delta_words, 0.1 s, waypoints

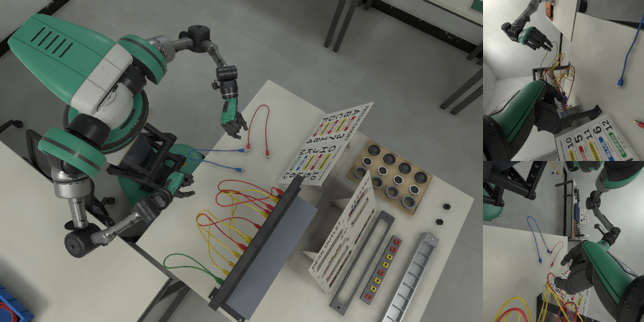R -186 1068 311, 63 77 7, -12 0 99, 16, tips 15 25 125, 15 68 125, 6 44 74, -9 40 66, -21 39 59. L -3 1050 522, 62 67 -42, 57 -1 82, 16, tips 15 -25 124, 16 -69 125, 6 -43 74, -10 -40 66, -21 -39 59. Base. Camera 1310, 0 93 36, 100 0 0

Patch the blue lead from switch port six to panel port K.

R right 11 down 21 away 19 cw 1 tipright 1 close 1t500500500i499500500m501500500r500500500l500500500 L right 11 down 16 away 15 tipaway 1 ccw 1 tipleft 1 close 1t501500500i500500500m501500499r500500500l499500500 B499500500
